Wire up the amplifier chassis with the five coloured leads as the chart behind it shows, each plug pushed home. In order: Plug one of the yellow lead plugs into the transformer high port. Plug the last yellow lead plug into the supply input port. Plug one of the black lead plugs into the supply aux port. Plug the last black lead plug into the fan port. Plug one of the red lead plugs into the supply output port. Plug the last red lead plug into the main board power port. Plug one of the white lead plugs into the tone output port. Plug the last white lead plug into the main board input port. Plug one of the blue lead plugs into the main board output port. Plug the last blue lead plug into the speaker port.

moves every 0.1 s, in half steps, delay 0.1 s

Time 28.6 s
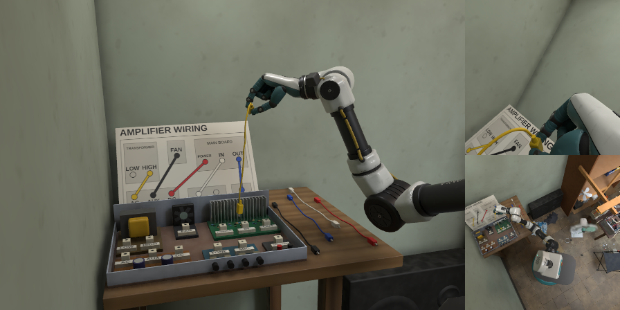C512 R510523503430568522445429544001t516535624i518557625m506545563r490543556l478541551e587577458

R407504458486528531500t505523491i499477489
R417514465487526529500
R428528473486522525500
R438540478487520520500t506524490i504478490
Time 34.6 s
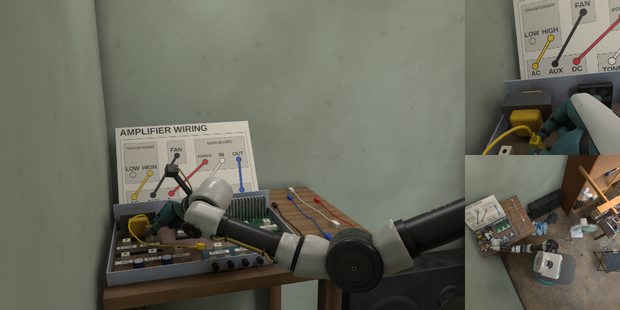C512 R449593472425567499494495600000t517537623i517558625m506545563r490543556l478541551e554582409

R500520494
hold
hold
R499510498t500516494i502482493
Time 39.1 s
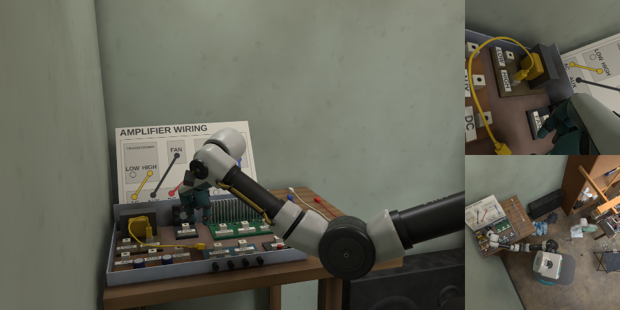C512 R478586469512597519419499559011t515528625i515566626m507544574r490540566l479539560e551576410

R498516484
hold
hold
hold
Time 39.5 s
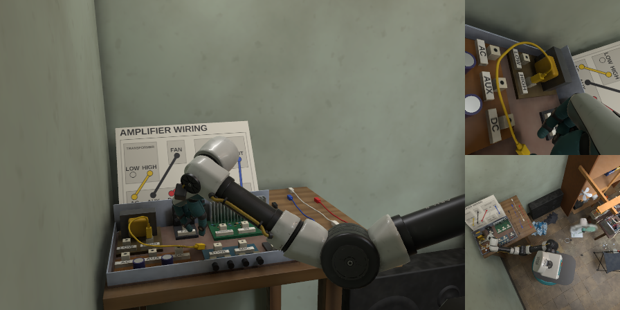C512 R477589464515597521419500559011t515528625i515566626m507544574r490540566l479539560e550577405

R501496498
R502498499
R503508503
R505518509
R505528511
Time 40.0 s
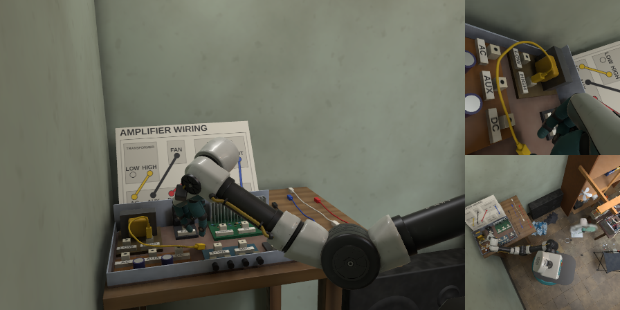C512 R477590464515597521419500559011t515528625i515566626m507544574r490540566l479539560e550578406

R507530509
R505532505
R505530503
R502524501
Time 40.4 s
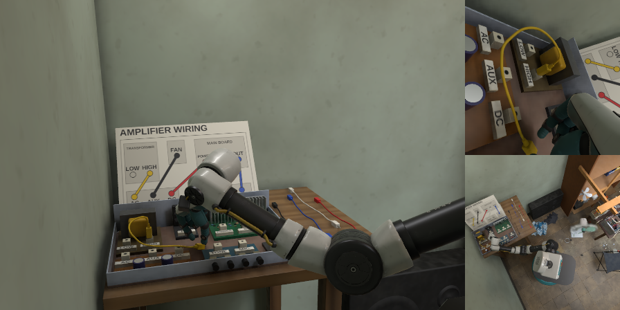C512 R478597466515597521419500559011t515528625i515566626m507544574r490540566l479539560e552581406

R502516499
R501506498
hold
hold
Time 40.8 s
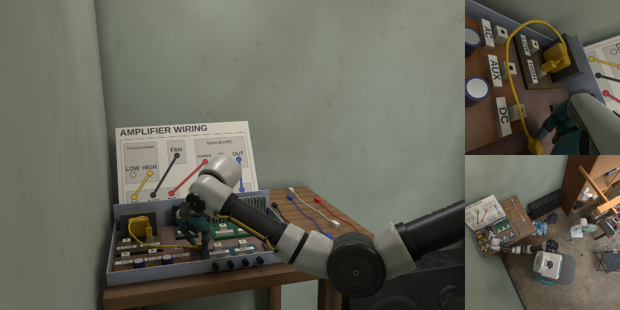C512 R478599467515597521419500559011t515529624i515566626m507544574r490540566l479539560e553582406

hold
Rt500505500i500495500
hold
Ri500495500
Rt501506500i500494500
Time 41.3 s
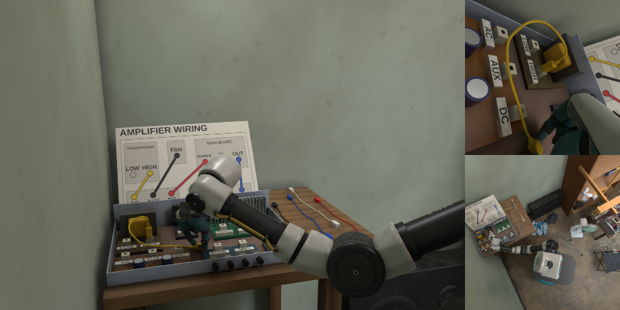C512 R478599467515597521419500559007t514530625i515562626m507544574r490540566l479539560e553582406

Rt502506500i501494500
Rt502506500i501494500
Rt502504499
Rt503513496i502490496m500500499r500500499l500500499
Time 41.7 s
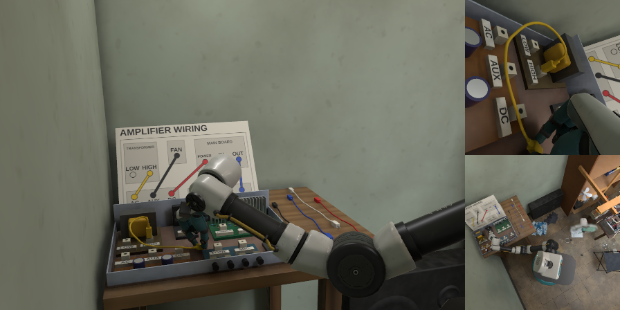C512 R478599467515597521419500559004t513532625i516557626m507544574r490540566l479539560e553582406

Rt503522492i503481492m500500497r500500497l500500497
Rt505529488i505476488l501500497
Rm500500497r500500497
Rt505527489i505475488m500500497r500500497l501501497
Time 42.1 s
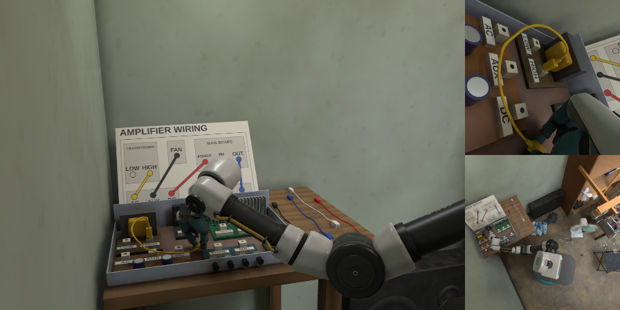C512 R478600467515597521419500559001t513534624i516556626m507544572r490540563l479539557e553582406

Rm500500497
Rt504519493i504482492m500500497r500500497
Rt503513497i502488496m500500497r500501497l500500498
Rm500500497l500500498
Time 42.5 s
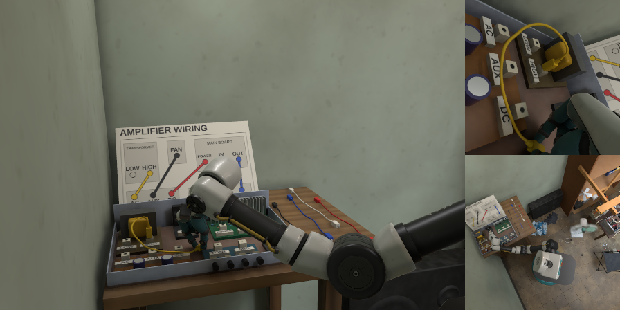C512 R478600467515597521419500559000t513535624i520556626m507544568r490540560l479540554e553583406

Rt504512497i497488495m500500497r500501497l500500498
Rt505512496m500500497l500501498
Rm500500497r500501498
Rm500501498
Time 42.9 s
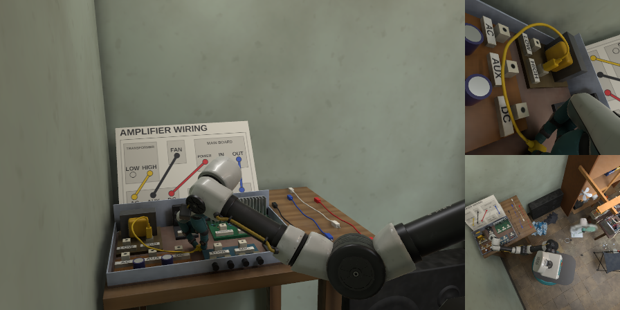C512 R478600467515597521419500559001t512534625i516557626m507544565r490541557l479540552e553583406

R501488498
R500472500t505513496r499501499l500501500
R500446508499502504500
R503418526493506510500
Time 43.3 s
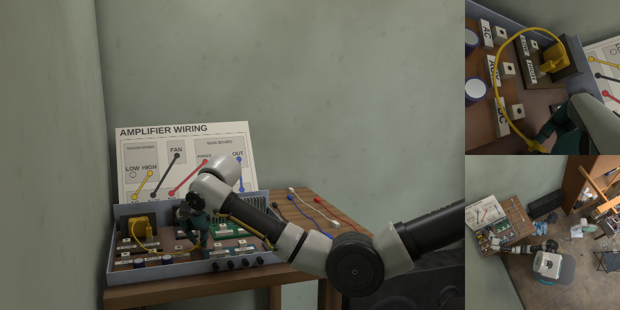C512 R478597467515597520419500559002t514534625i516556626m507545563r490542556l478541551e553582407

R508404550482512518500
R511408576471518529500
R501426585464522535500i502488496
R482442576461524538500t503515495i502487495
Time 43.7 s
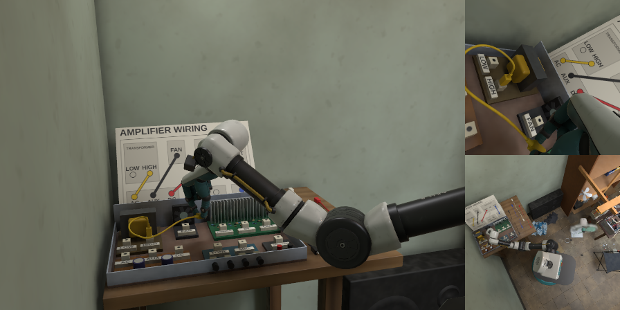C512 R479581478502600506425498566002t514534625i516556626m507545563r490543556l478542551e551574417

R456456542461526540500
R428474489461526540500t503517495i503484494
R407488443461524540500t503519493i503481492
R403500413463522538500t503522492i504479491
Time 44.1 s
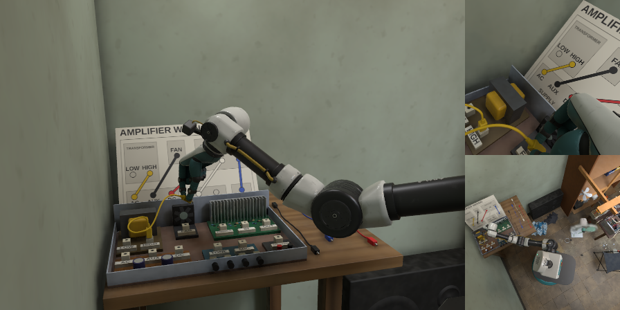C512 R468575482476595481438499579002t514534625i516556626m507545563r490543556l478542551e552564428

R406510402465524537500t504524491i505477490
R411522398465524537500t504526490i505474488
R418532403466522535500t504520493i504480492m500500499
R433546411473518529500t504522492i504479491r500501500
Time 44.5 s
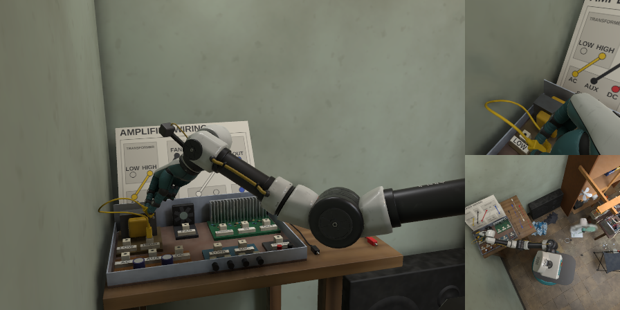C512 R448577464450579466450506587001t514534624i516556626m507545563r490543556l478542551e549565419

R451552429483512519500t504524491i504477490
R471550456493506510500t504522492i504479491
R488536480t503515495i502485494r500500499l500500499
R498518494t503513496i501488495
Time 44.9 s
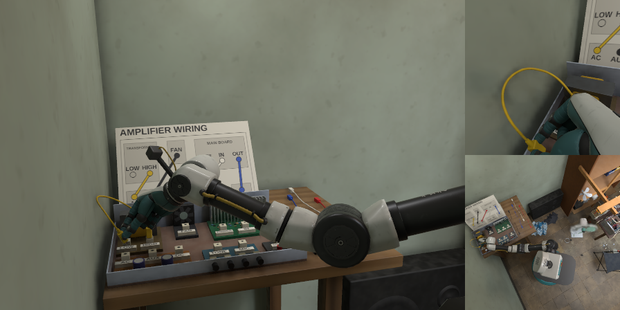C512 R438587452439569462456510589001t514534624i516556626m507545562r490543556l478542551e548570411

hold
hold
Rt503513496
hold
R500500492505496505500
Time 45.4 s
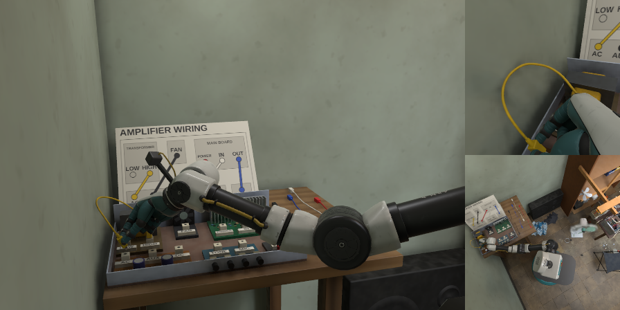C512 R438588451439569462456510589002t514534624i516557626m507545562r490543555l478542550e548571410

R499502488512494507500
R499506488512494505500
R496504495
R496502499
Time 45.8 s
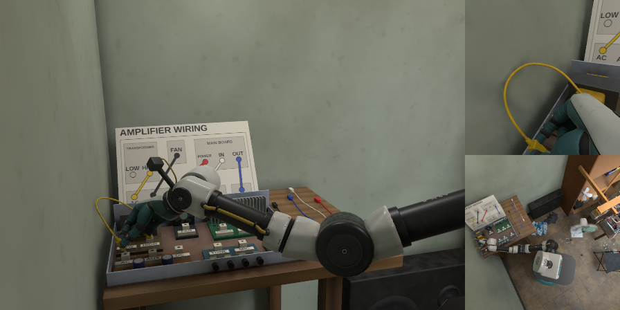C512 R438589450438570464453503588002t514534624i516557626m507545562r490543555l478542550e549573409

R498502499
R499502498
R501504498
R504500499
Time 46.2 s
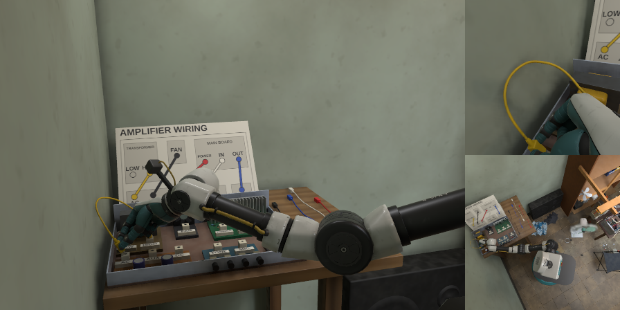C512 R437591451438570464453503588002t514534624i516557626m507545562r490543555l478542550e549573409

R509498502
R511496503
R511496503
R511496503
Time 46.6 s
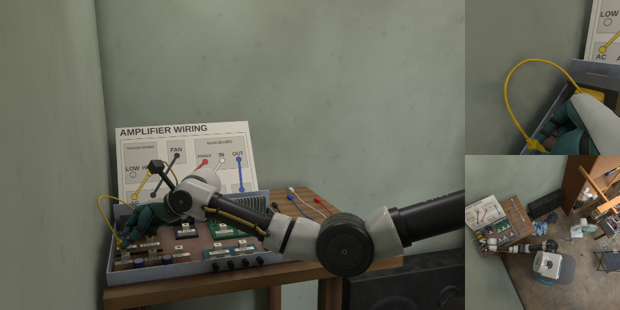C512 R438591451438569464453503588002t514534624i516557626m507545562r490543555l478542550e549574409

R511494503
R509494502
hold
hold
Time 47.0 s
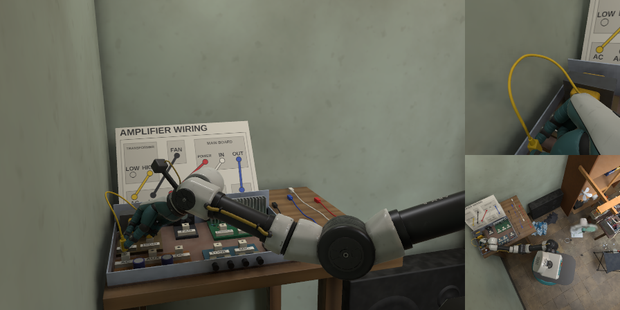C512 R440591452438569464453503588002t515534625i516557626m507545562r490543555l478542550e550575410

hold
R503500497
R505504496t501516495i503483494r500500501l501500501
R505510495t501517494i503483493
R503512495500500500500t501519494i503481492
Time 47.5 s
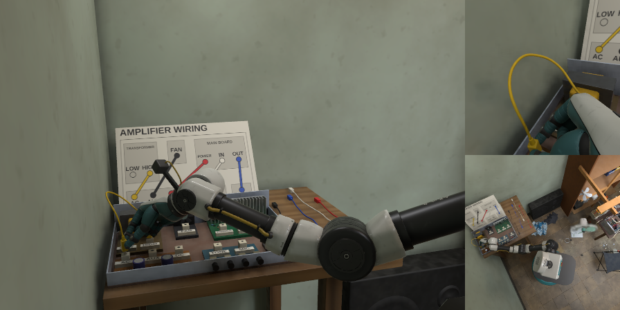C512 R440591452437569464453503588002t515534625i516557626m507545562r490543556l478542551e550576409

R503514495t502522492i504478490
R503516495t503526490i505475488
R503518495t503529487i505473486
R502520493t504533485i506470484
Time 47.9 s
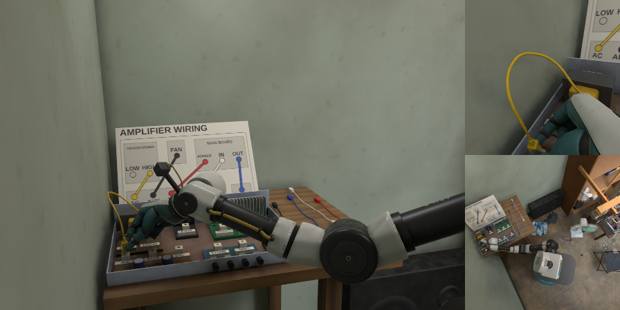C512 R440592452437569464453502588001t514534625i516556625m507545562r490543556l478542551e551577409

Rt504535483i506467481
Ri506467481
hold
hold
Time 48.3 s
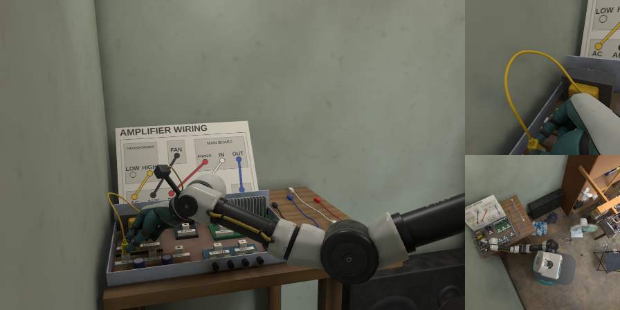C512 R440593452437569464453502588001t514535624i517556625m507545562r490543556l478542551e551577409

hold
R501504496t502522492i503479491
R499498498t500504499i500496499
R500496500t500498500i499502500
R504494501t500496500i499503500
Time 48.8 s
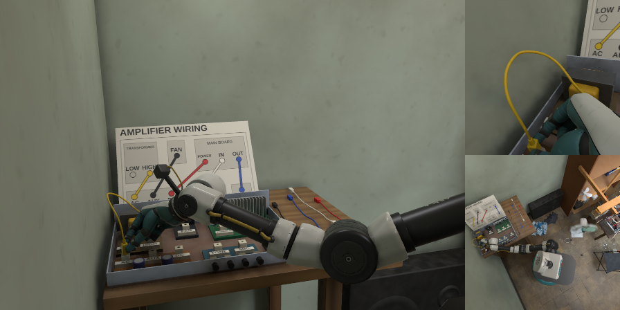C512 R440593452437569464453503588001t515534624i518557626m507545562r490543556l478542551e551577409

R514484504t500493499i499508499m500500502r500499501l500499501
R522466512i499508499m500497504r500498504l500500503
R536438523t501497500i499506500m500500505r500499503l500499504
R549418534m500498505r500499507l501497504
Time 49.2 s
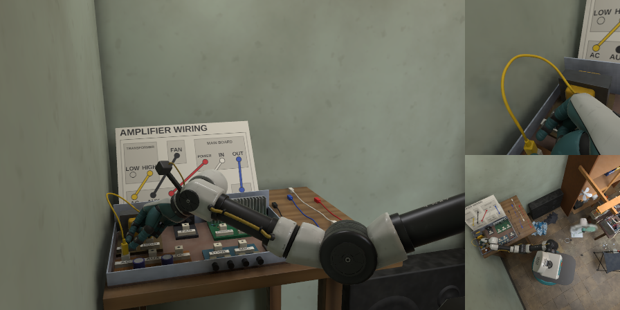C512 R442591454438569464453503588011t514528624i516563625m507544564r490542558l478541552e551578410

R558398544506496498500t501501500m499500506r500499505l501498505
R562388549513490494500t500501500m499500503r500499505
R560380550524484491500i500499500m500500502r500500502
R559380548532478487500m500500502r500500502l500500502
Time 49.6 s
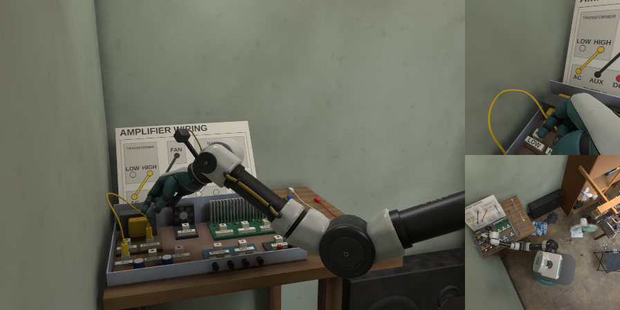C512 R452573462439571465451500587012t515528624i516566626m506543570r490540564l479539558e552576416

R557382548537474485500m500500502l500500501
R558384552541472484500m500500502
R564390557541472484500m500500502
R571396559541472484500m500501502
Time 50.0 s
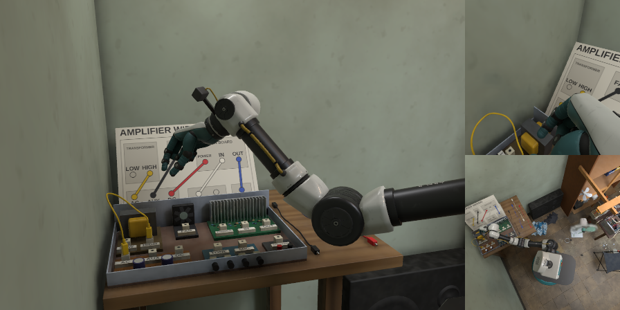C512 R464551473451584475437486576011t515528624i516566626m506543572r490540566l478539560e551565427

R580406563541472482500
R586416567543472484500
R590432574543472484500
R593450580545470483500
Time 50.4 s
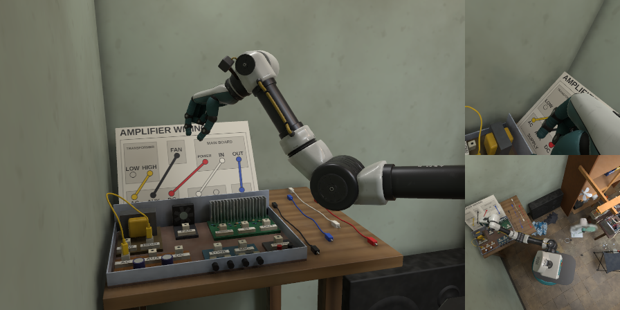C512 R479534486464593492422475557012t515528624i516565626m506544574r490540566l478539559e554552438

R598478580545470483500
R597506579545470483500
R593538578545470481500
R585558574545470483500
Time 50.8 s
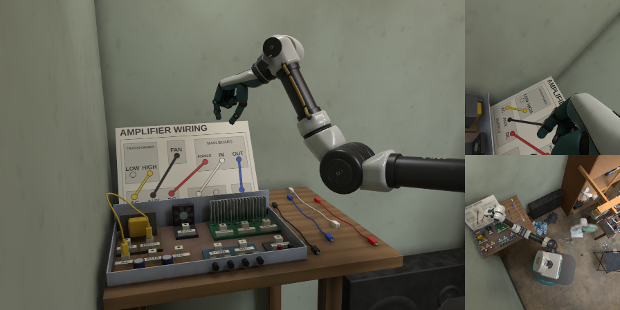C512 R498529503474596514410471532012t515528624i516565626m506544574r490540566l478539559e563550449

R577578567543472484500
R571590561543472484500
R565598554541472484500
R564606550541472484500
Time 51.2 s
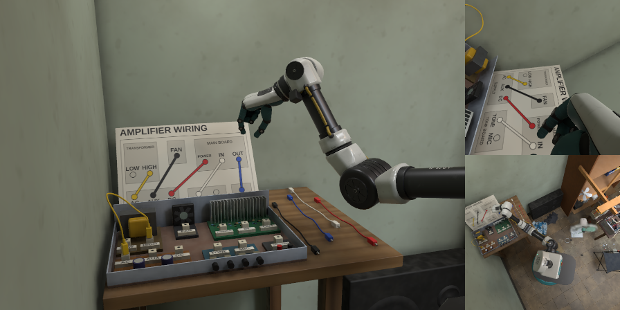C512 R514543518480590538403476506012t515528624i516565626m506544574r490540566l478539559e577563459

R559610546539474485500
R554614543539474485500
R551624542539474485500
R549626542535476486500
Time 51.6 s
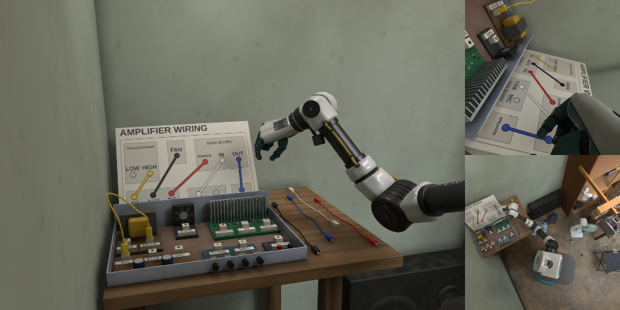C512 R525564529480579558402488483012t515528624i516565626m506544574r490540566l478539560e599578463

R544620537526482490500
R536604531515490494500
R524580520
R513552511502498499500
